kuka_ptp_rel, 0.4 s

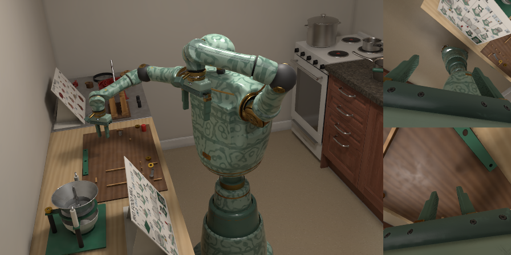R joints 63 82 -73 81 -118 89 -60, 393 -582 128, 0 0 -100, 54 -84 0, 38. L joints 163 43 -120 102 -87 125 -173, 356 233 545, 7 0 -100, 0 -100 0, 110. Torso joints 385. Base. Camera 1099 1289 1168, -50 -73 -47, -81 59 -6

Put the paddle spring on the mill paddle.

R: PTP_REL {A1 0.10, A2 -0.04, A3 0.03, A4 0.24, A5 -0.26, A6 0.21, A7 0.23}
L: PTP_REL {A1 -0.01, A2 0.23, A3 -0.19, A4 -0.04, A5 -0.14, A6 0.02, A7 -0.28}
SET_base({forward -26.4, left -57.7, turn_left -8.73})
